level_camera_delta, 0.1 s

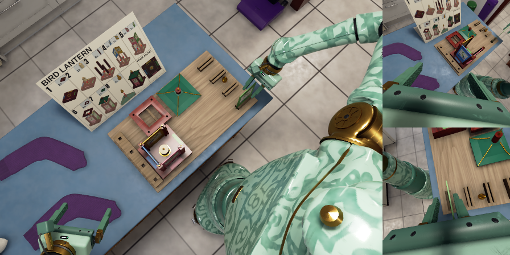R 226 930 355, -37 87 -34, -68 0 73, 34. L -283 721 -67, 7 78 63, 99 0 -12, 110. Base. Camera 1938, 0 98 22, 100 0 0

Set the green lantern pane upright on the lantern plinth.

R497511498500500500500 L500500500 B500500500
